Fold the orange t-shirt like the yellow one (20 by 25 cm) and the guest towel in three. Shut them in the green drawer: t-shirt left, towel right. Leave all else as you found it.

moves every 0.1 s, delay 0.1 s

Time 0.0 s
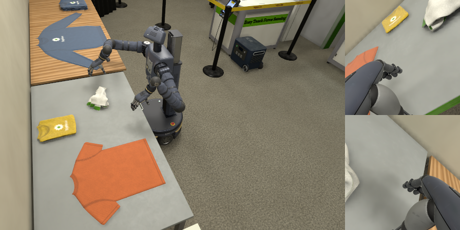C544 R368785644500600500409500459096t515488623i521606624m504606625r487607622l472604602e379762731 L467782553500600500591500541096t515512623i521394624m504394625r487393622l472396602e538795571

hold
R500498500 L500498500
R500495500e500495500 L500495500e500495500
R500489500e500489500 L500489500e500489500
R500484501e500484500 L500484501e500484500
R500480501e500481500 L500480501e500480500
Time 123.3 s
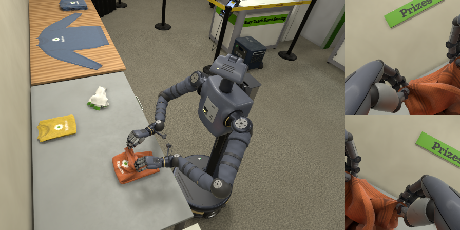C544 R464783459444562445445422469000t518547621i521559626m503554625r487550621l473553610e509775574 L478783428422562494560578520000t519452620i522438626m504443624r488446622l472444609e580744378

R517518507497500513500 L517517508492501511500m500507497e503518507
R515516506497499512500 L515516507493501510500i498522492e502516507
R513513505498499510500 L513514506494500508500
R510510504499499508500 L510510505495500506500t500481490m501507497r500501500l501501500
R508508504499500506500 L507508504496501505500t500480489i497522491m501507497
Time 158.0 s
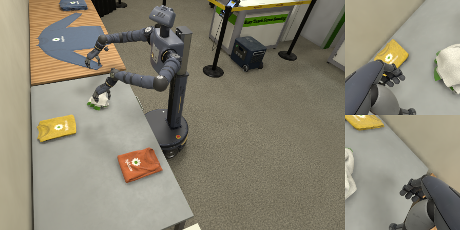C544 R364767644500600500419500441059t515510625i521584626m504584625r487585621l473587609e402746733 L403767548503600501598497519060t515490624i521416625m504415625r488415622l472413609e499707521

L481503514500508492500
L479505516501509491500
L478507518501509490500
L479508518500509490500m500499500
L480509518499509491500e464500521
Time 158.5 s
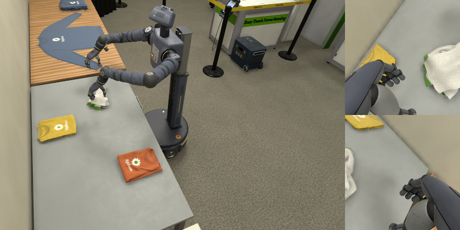C544 R364767644500600500419500441059t515510625i521584626m504584625r487585621l473587609e402746733 L393769556518598500598482504061t515491624i521415625m504415625r488414622l472412609e483706527

L481509518500509491500
L483510518500508491500
L484512519499508492500
L485513520499508492500
L485514520499508491500
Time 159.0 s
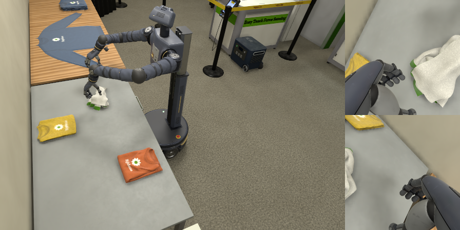C544 R364767644500600500419500441059t515510625i521584626m504584625r487585621l473587609e402746733 L384774566534594495593466489062t515491624i521415625m504414625r488414622l472412609e465709539

L486516521498508491500
L487519521498508492500
L491521516498506494500
L495521509499504496500
L499519503
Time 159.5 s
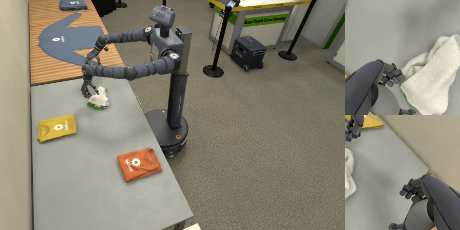C544 R364767644500600500419500441059t515510625i521584626m504584625r487585621l473587609e402746733 L378783576547587487584451478062t515491624i521415625m504414625r488414622l472412609e451716555

L501517501e498504503
L503515499e500504499
L503511499
L502506499
hold
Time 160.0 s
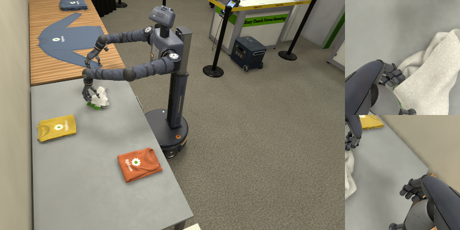C544 R364767644500600500419500441059t515510625i521584626m504584625r487585621l473587609e402746733 L378792577548586486583450476062t515491624i521415625m504414625r488414622l472412609e450720557

hold
Lt500498500i500503500m500503500r500503500l500503500
L499498500t500494500m500502500r500506500l500506500
Lt500497500i500503500m500503500r500503500l500503500
L499497501t500495500i500503500r500505500l500504500
L499498501t501485498i500509499m500505499r500505500l500504500
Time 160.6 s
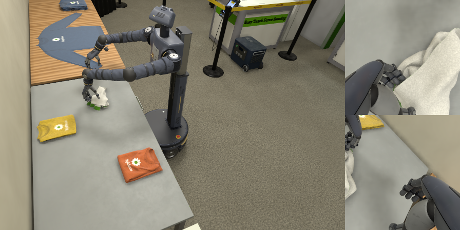C544 R364767644500600500419500441059t515510625i521584626m504584625r487585621l473587609e402746733 L378792576548587486583450477055t515487624i521418625m504417625r488419622l472417609e450720557

L499498501t500496500i500504500m500505500r500503500l500503500
L499499500t500495500i500503500m500503500r500504500l500504500
Lt499505501i500499501m500502501r500500499l501500500
Lt500501500i500501500m500501500r500505500l500505500
Lt500496500i500503500m500502500r500501500l500501500
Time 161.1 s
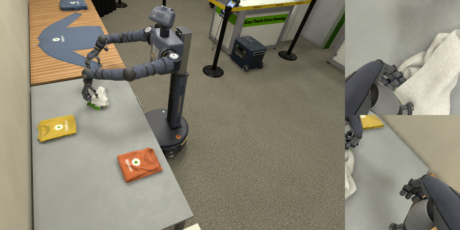C544 R364767644500600500419500441059t515510625i521584626m504584625r487585621l473587609e402746733 L378791577548587486583450477042t515480624i521424625m504422625r488424622l472422609e449720558

Lt500497500i500504500m500504500r500502500l500502500
Lt500498500i500504500m500505500r500502500l500502500
Lt500496500m500501500r500505500l500505500
Lt501487498i500507499m500503499r500505500l500505500
L500499500t499500500i500501500m500501500r500504500l500504500
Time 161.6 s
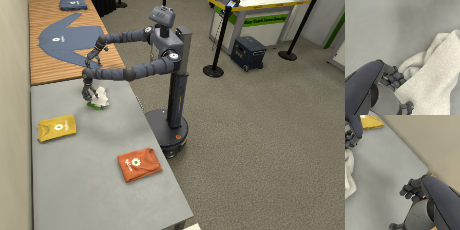C544 R364767644500600500419500441059t515510625i521584626m504584625r487585621l473587609e402746733 L378791577548587486583450477035t515477624i521428625m504427625r488428622l472427609e449720558

Lt500495499i500504500m500504500r500504500l500504500
Lt501490497i500507498m500506499r500504500l500504500
Li500508498
Lt501486496i500509498m500506499r500503500l500503500
Lr500503500
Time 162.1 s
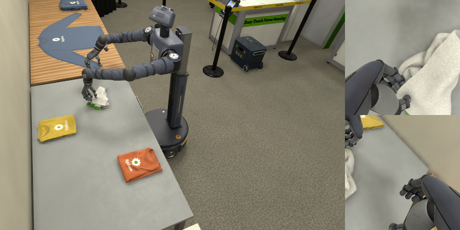C544 R364767644500600500419500441059t515510625i521584626m504584625r487585621l473587609e402746733 L378791577548587486583450477013t516463621i521438624m504433624r488435622l472433609e449720558

Lt501486495i499508498m500506499r500503500l500503500
Li499508498m500505499r500504500l501504500
Lt502484493i499511496m500506498
Li500512496r500503500l500503500
Lt503483492i500514496m500505499r500503500l500503500
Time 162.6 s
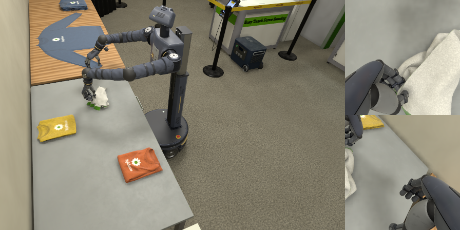C544 R364767644500600500419500441059t515510625i521584626m504584625r487585621l473587609e402746733 L378791577548587486583450477000t516455620i520441624m504441623r488441622l473439609e449720558

Lt503482491i500515495
Lt502481491i499516495m500505499r500502500l500502500
Lt502480490i499516494m501506498r500503500l500503500
Li498517493
Lt502479490i498518493m501507498r500503500l500503500
hold
Lt502479489
Li499519492m500508497r500501500l500501500
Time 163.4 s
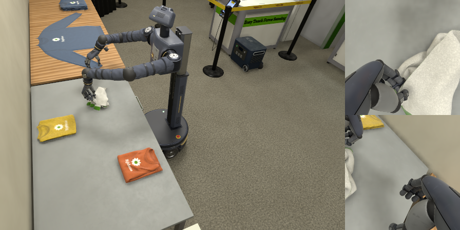C544 R364767644500600500419500441059t515510625i521584626m504584625r487585621l473587609e402746733 L378791577548587486583450477000t517453621i521442625m505443624r488447622l472445609e449720558

Lt502478488r500501500
Lt502478488l500501500
Lr500501500
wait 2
L503495499500500501500m500508496
L505489498500499503500
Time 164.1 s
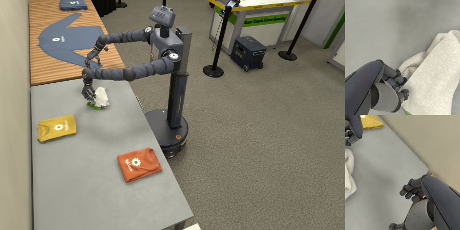C544 R364767644500600500419500441059t515510625i521584626m504584625r487585621l473587609e402746733 L378791577548587486583450477000t517453621i524443625m504443625r488448622l472446609e449720558

L507483497501497504500
L510480496502497505500i496519492m501508497
L513476494502496507500
L515474494502495508500l500501500e526479472
L517472493502493509500t501477488r500501500
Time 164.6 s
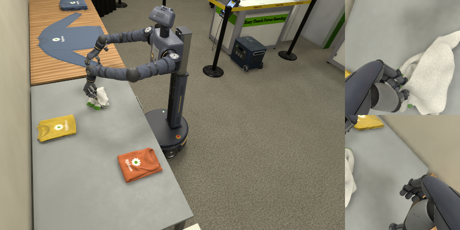C544 R364767644500600500419500441059t515510625i521584626m504584625r487585621l473587609e402746733 L382781575540591491589459480000t518453621i525443625m504445625r488448622l472446609e457714547

L519471491502493510500m501508496
L520471490501492511500
L521472490501491512500
L522473490501491512500
L522473489501491511500
